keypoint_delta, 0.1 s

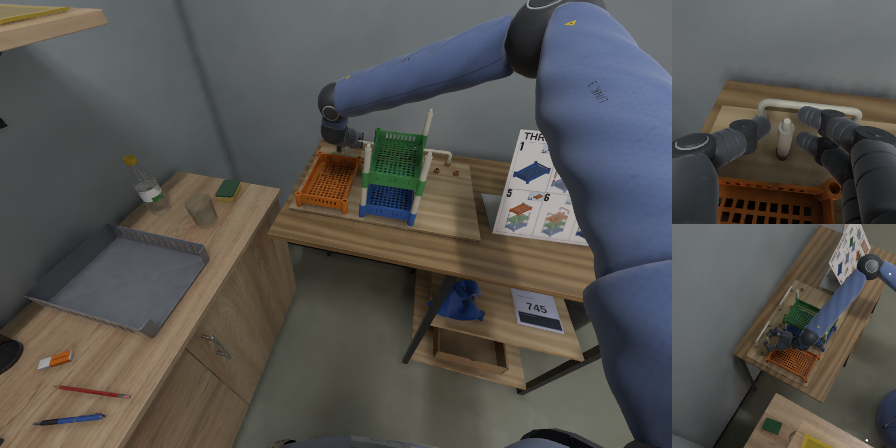R 36 526 934, 16 57 81, 98 -1 -19, 27, tips 0 -25 176, 15 24 178, -15 24 178. Base. Camera 628, 0 72 69, 100 0 0

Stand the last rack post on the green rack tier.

R501513501515500497483500503t500506500i500494500m500494500 B500500500
